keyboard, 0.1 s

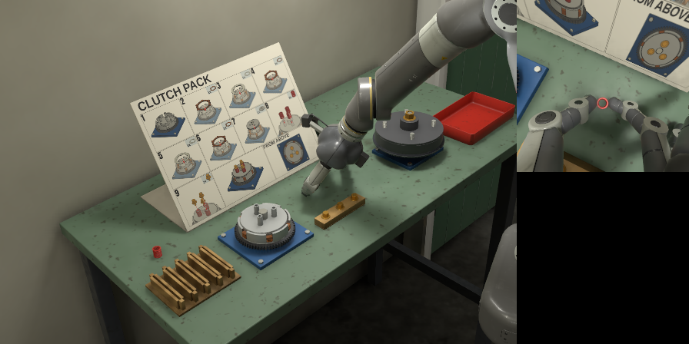R 62 873 1270, -45 86 23, 46 0 89, 17, tips 0 -21 176, 30 124 157, 0 18 178, -30 123 159. Base. Camera 897, -4 55 84, 100 7 0

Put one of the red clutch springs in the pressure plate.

> x16
